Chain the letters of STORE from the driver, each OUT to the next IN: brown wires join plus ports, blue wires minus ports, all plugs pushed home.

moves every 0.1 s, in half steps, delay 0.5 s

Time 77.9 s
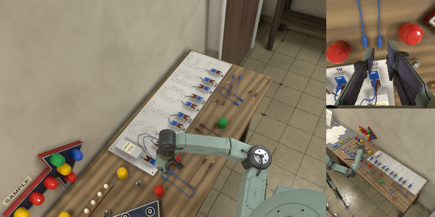C551 R483799401491600499434493425022e575762390

R500510500499500496500
R498528501498502488500
R497544499498502484500
R499550498498502484500
R500544500500500487500
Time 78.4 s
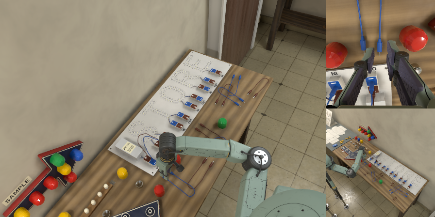C551 R483805401491600498437493422022e575765390

R500532500500500494500
R500518500
R502508499
hold
hold
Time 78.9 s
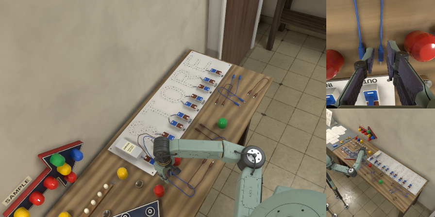C551 R482813401501600497436498423022e570765392

R498500501500500500488
hold
R500500500
hold
hold
hold
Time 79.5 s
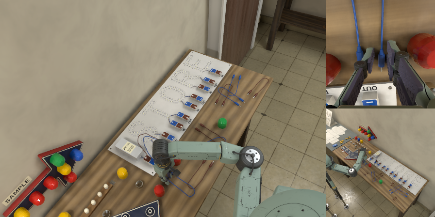C551 R483818401504600497436500423022e569767393

hold
hold
hold
hold
R500478500
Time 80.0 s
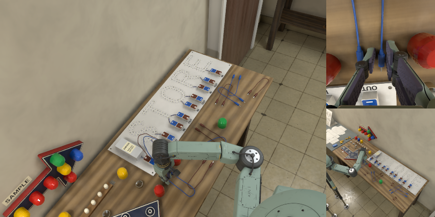C551 R483818401504600497436500423015e569767393

R500454500e499468496
R500422500e498428488
R500394500e492414484
R500378500
R500380500
R500378500501508502500
R499382498504518505500
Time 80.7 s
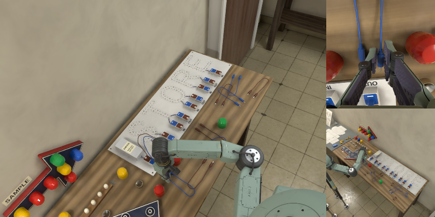C551 R483813401504600497436500423011e569764392

R498394501508534510500
R499404503510552515500
R499416503510560520500e516472481
R498418501507564523500e512492493
R498428501505564524500e510502498
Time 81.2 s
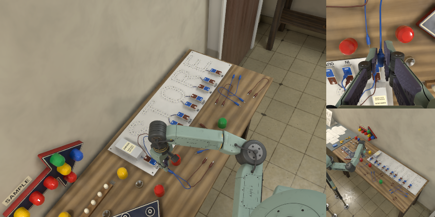C551 R483782401503600497434500425011e567745388

R500430504504566526500e512502498
R505434509500566528500e516504496
R515440516497566531500e524504495
R524452525495564532500e540504487
R534460534494564534500e548510486
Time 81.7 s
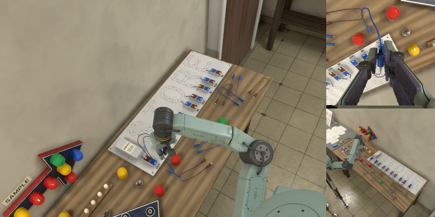C551 R482759401491599506411494456011e569735383

R540468538490564536500e559512480
R541476540488562537500
R543482541487560539500
R543486541485558540500
R544490543481556541500
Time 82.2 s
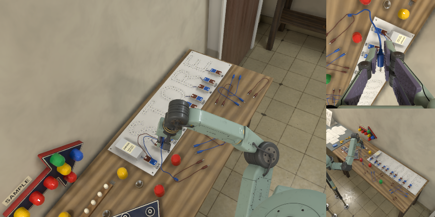C551 R485740404470594519408467519011e575736381

R547492544478554545500
R547494544476552545500
R547494546476550545500
R550496547475546546500
R553498550473544549500
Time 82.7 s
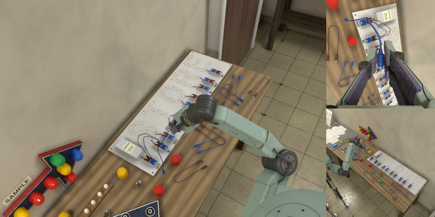C551 R496733415453583531449446567011e591741376

R556500552472542549500
R558500553471538547500
R556502552473532542500
R553504550475526537500
R541504540484518525500
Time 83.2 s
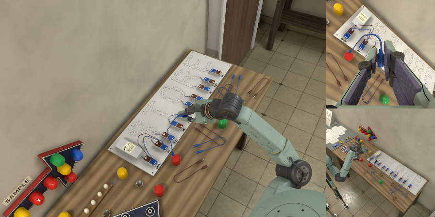C551 R509732427438567540510456589011e604753371

R529502525491510516500
R513500512497504508500
R503500503498502501500
hold
hold
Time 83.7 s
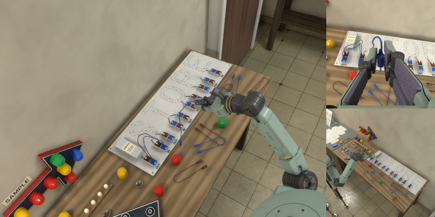C551 R524732441428551547550492586011e612766367

hold
hold
hold
hold
hold
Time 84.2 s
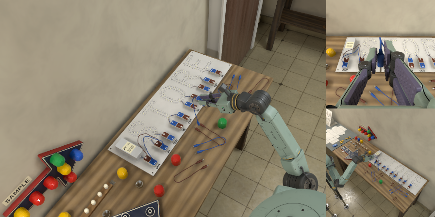C551 R527732445427548548555500584011e612768366

hold
hold
hold
hold
hold
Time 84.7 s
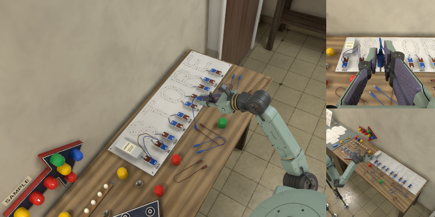C551 R527732445427548548555500584011e612768366

hold
hold
hold
hold
hold
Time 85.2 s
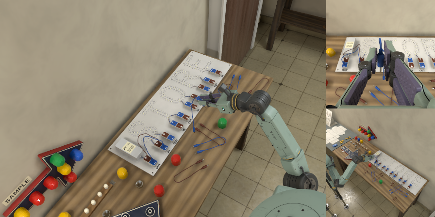C551 R527732445427548548555500584011e612768366

hold
hold
hold
hold
hold
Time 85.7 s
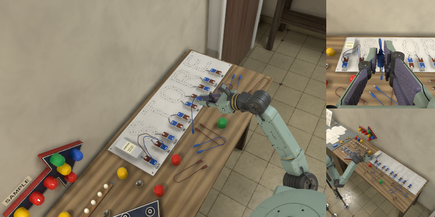C551 R527732445427548548555500584011e612768366

hold
hold
hold
hold
hold
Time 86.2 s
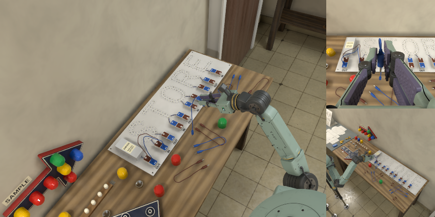C551 R527732445427548548555500584011e612768366

hold
hold
hold
hold
hold
